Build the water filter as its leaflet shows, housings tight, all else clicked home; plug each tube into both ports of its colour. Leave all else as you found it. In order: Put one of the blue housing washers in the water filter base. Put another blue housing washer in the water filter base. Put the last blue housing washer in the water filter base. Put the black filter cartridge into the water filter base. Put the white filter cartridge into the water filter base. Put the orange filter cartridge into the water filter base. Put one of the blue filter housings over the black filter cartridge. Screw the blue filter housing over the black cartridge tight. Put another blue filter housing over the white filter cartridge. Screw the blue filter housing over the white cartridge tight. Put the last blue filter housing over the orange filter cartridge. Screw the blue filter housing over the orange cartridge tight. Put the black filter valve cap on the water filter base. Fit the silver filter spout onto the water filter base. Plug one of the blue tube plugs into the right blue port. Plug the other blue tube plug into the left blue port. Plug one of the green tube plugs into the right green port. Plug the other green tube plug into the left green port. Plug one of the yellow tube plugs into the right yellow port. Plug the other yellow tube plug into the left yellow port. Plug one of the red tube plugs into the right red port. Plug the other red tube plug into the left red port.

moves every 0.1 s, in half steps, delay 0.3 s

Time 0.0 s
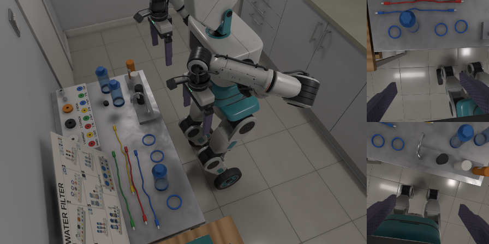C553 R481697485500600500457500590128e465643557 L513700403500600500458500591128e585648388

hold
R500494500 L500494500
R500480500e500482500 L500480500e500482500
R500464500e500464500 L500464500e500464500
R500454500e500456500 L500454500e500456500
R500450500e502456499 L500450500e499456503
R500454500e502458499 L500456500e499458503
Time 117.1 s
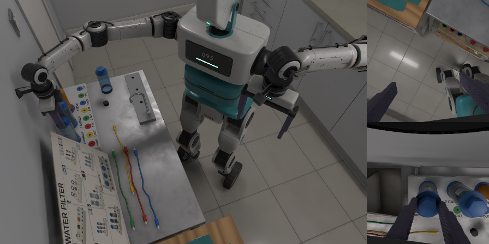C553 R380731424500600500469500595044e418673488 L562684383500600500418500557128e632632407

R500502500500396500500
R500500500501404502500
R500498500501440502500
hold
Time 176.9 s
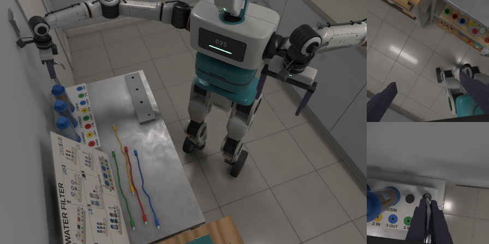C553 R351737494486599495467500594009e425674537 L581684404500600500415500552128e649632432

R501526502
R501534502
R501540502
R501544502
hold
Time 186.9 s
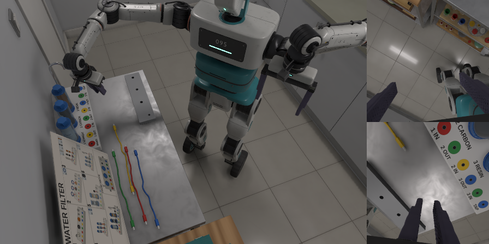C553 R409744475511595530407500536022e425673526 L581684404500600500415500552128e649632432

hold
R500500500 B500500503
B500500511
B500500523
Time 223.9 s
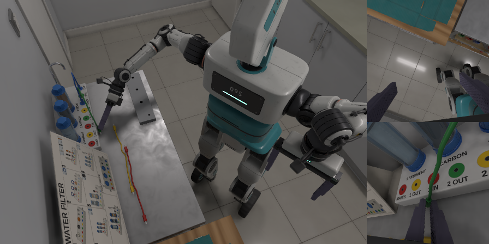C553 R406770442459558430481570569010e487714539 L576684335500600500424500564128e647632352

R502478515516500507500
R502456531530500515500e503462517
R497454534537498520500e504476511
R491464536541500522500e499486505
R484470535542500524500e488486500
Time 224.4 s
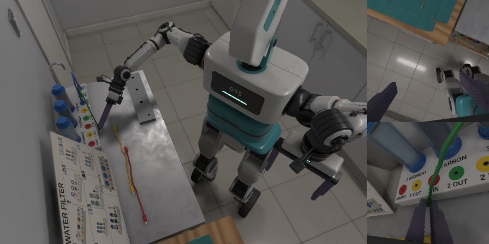C553 R406767444457562434478564574010e487712540 L575684335500600500424500564128e647632352

R476474535542500524500e481486495
R469482530542500524500e469484490
R460490523539500523500e454472485
R444500512532500518500e433448477
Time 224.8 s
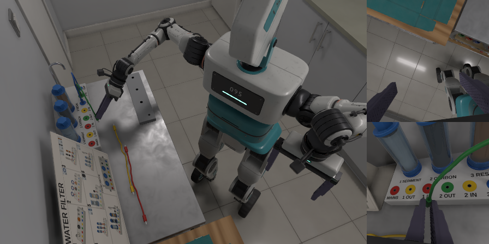C553 R403759452446571455470534589010e487707542 L576684335500600500424500564128e647632352

R436506501524500514500e427442471
R458506495e454468476
Re486488492
hold
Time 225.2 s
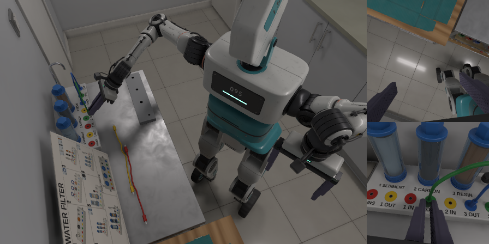C553 R393757456435571474466504594010e477700539 L576684335500600500423500564128e647632352

hold
hold
hold
R498506501501500502500
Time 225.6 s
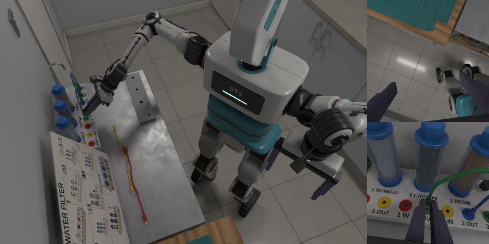C553 R390758455434571476467500594010e471695536 L576684335500600500424500564128e647632352

R498512501
R500516500e491484496
R500518500
hold
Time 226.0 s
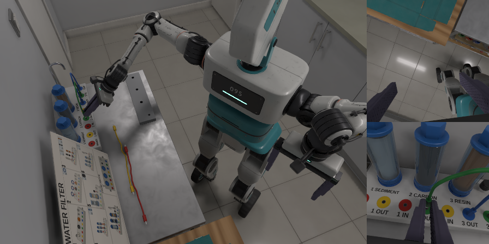C553 R389759456433570476467500594010e471695536 L576684335500600500424500564128e647632352

R500506500
hold
hold
R501518502501500495500
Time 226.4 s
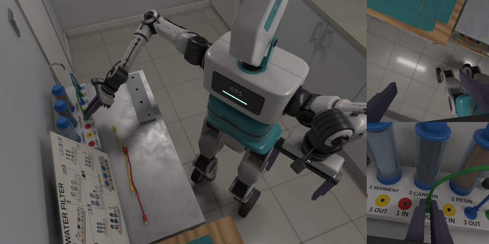C553 R390761455433570476467500594010e469693535 L576684335500600500424500564128e647632352

R504532502504500491500e482480490
R505540504503500489500e477472485
R508550505505500488500e477476485
R509550507503500494500
R511548507501500495500
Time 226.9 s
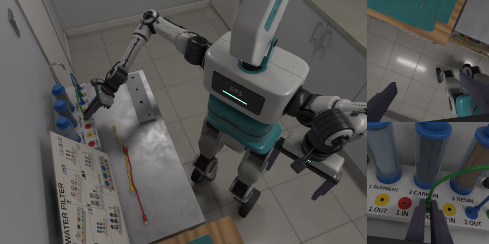C553 R389762455433571477466500594010e468691534 L576684335500600500424500564128e647632352

R506548506507500480500e478488483
R503544505510500466500e470480476
R502530503505500481500e486490488
R501514502499500505500e508506505
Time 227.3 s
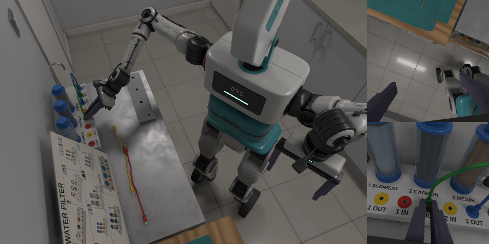C553 R390763455431568476467499594010e467689533 L576684335500600500424500564128e647632352

R498502501496500509500e510506508
R497494499499498505500
R497492499
R497492499499500503500
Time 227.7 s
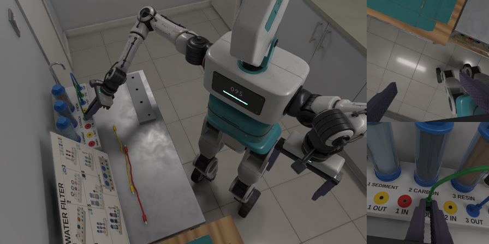C553 R390764455434572477467500594010e466688533 L576684335500600500423500564128e647632352

hold
hold
R497492499499500503513
hold
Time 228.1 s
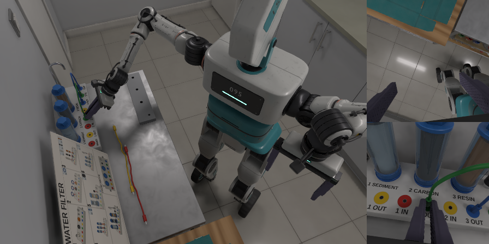C553 R390764455434571476466500594010e467688533 L575684335500600500424500564128e647632352

hold
hold
hold
hold
hold
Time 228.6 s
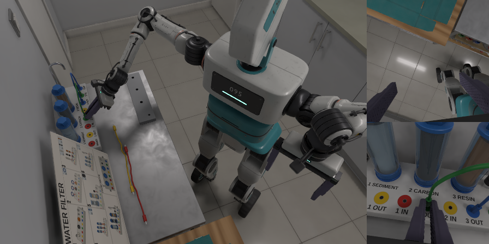C553 R390764455434571476466500594010e467687533 L575684335500600500424500564128e647632352

hold
hold
R529494511
R558490519502498499500
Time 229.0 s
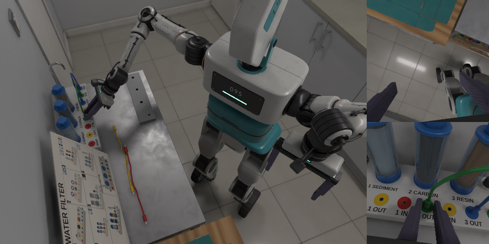C553 R389763455433570476466500594023e467688534 L576684335500600500424500564128e647632352

R562492519504492491500
R551496512508482482500
R540502497515472475500
R532508483522466471500
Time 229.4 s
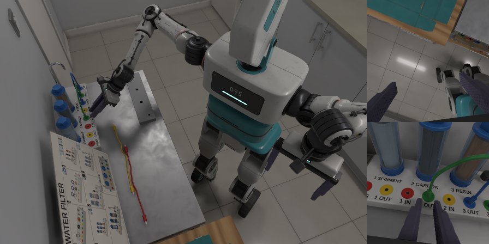C553 R397761458434571476465499594023e472688537 L576684335500600500424500564128e647632352

R528510477524462470500
R527508475527462470500
R528508477530464473500
R528508477531464475500
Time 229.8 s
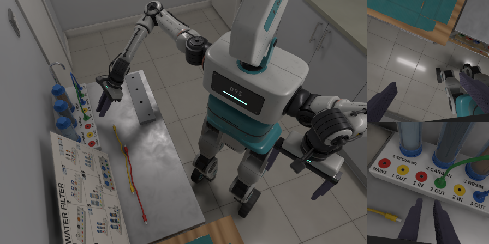C553 R406762457455585474445496584023e473684538 L576684335500600500424500564128e647632352

R528506477532464476500
R526504478533464478500
R523504480534464480500
R521504481534464480500
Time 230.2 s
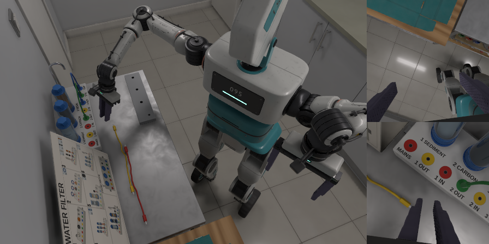C553 R412763452480597485423493564023e461683529 L576684335500600500424500564128e647632352

R519504482534464482500e451500417
R519504482535464484500e456494414
R519502482536464486500e463500406
R518500480537464488500e469504404
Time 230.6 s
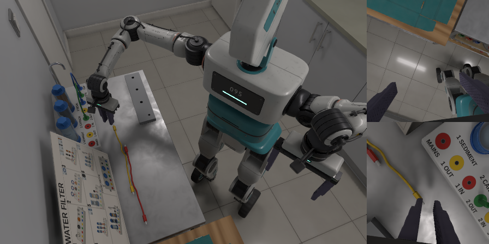C553 R417764447497600508408494538023e449685513 L576684335500600500424500564128e647632352

R517500481538464489500
R514498480537464492500
R512498481538464498500
R509498481539464503500
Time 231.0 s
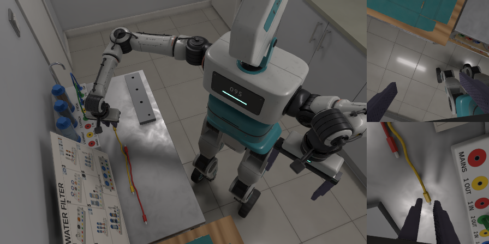C553 R421765443501594535400498509023e441685493 L576684335500600500424500564128e647632352

R508498479536464506500e502494406
R508498479533466509500e508482407
R504496486520478507500
R500498496
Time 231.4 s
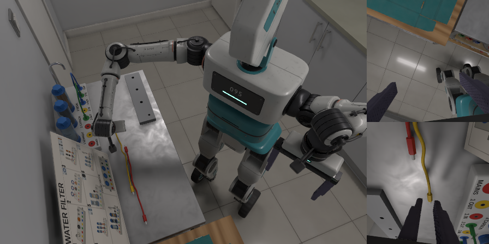C553 R424764438489579560402500481023e439686472 L576684335500600500424500564128e647632352

R498500501500500500500
hold
R501504502
R496518516500498500500
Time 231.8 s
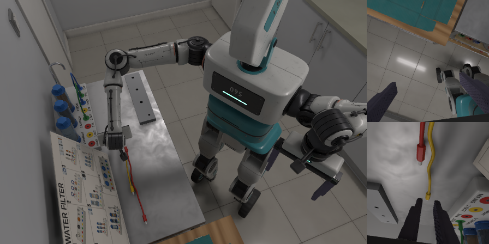C553 R424763436477571567405500468023e440684459 L576684335500600500424500564128e647632352

R489534532500496500500
R487540538
R488536535
R493522523
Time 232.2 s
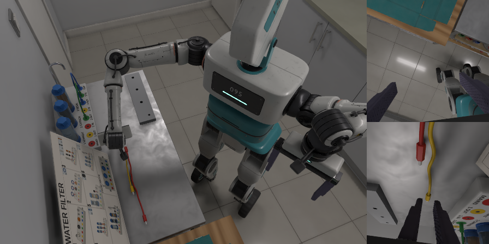C553 R424766439477571567406500467023e440685460 L576684335500600500424500564128e647632352

R497510511
R499504503
hold
hold
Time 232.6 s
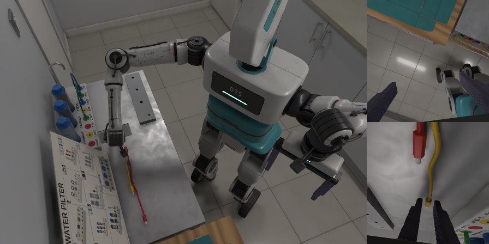C553 R422772445476571567406500467023e439688465 L576684335500600500424500564128e647632352

R500500500500500500477
hold
hold
hold
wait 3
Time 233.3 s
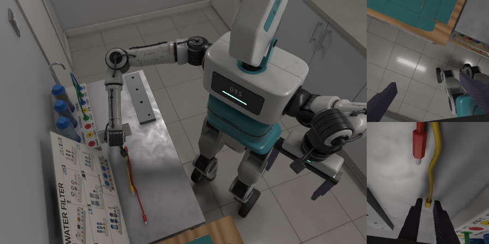C553 R422773445476571567406500467023e439688465 L576684335500600500424500564128e647632352

hold
R492474507478498499500
R488452514456494500500
R486454520445496505500
R484466521447500508500
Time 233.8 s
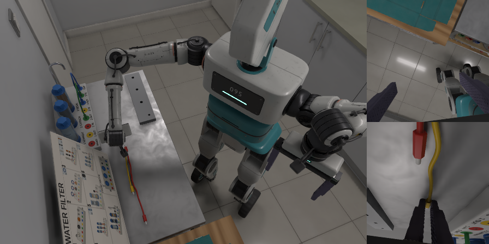C553 R421772445476572565406499466011e439688465 L576684335500600500423500564128e647632352

R482474520449502512500
R482478520448506514500
R481482523448510514500
R479486524450514513500
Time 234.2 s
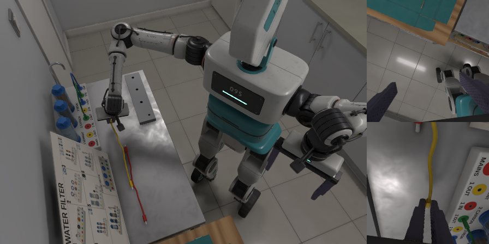C553 R418763449471591531407481468011e442682496 L576684335500600500424500564128e647632352

R476488523450516513500
R476488523450520513500e595532586
R476490523451524511500
R477492520453526507500
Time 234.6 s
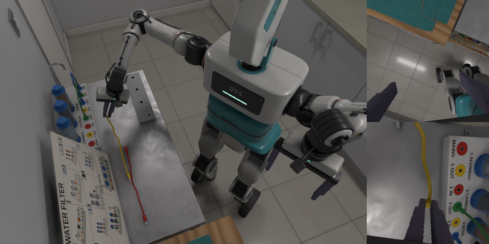C553 R413759454462593497408462487011e457685524 L576684335500600500424500564128e647632352

R475494521456530508500
R474496520457534507500
R476496519458536504500e555534519
R476496519461538500500e547538512
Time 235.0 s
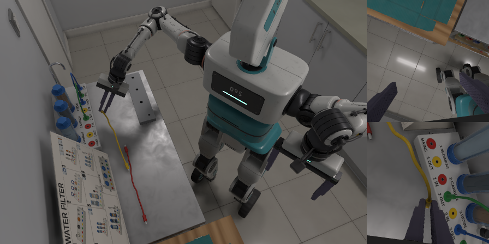C553 R408757459453584473412457520011e477692540 L576684335500600500424500564128e647632352

R473498518463540496500e534544503
R472500516466542494500
R471500515468544493500
R471500515472546491500
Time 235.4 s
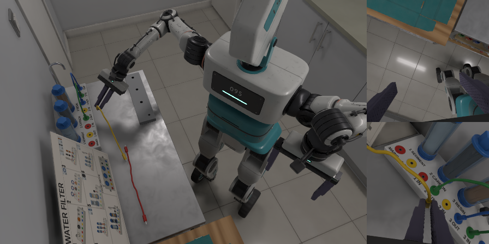C553 R403756463442573463424467556011e489698545 L576684335500600500424500564128e647632352

R472502512478548490500e486542480
R468504509481546488500e472534477
R449506504484534489500e455516475
R438510502489520490500
